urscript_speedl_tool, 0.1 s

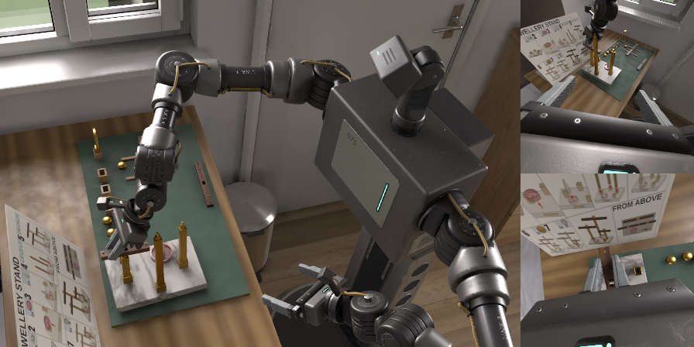R -243 1314 842, -46 85 -25, -37 8 93, 19. L 160 1145 672, -69 46 56, 67 13 73, 110. Base. Camera 1503, 7 76 65, 100 -9 0

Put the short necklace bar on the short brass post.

speedl(in_tool([0.011, -0.010, 0.012, 0.00, 0.02, 0.01]), a=5) # right
rq_move(255) # right
speedl(in_tool([0.000, 0.000, 0.000, 0.00, 0.00, 0.00]), a=5) # left
rq_move(0) # left
set_base([0.000, 0.000, 0.00])
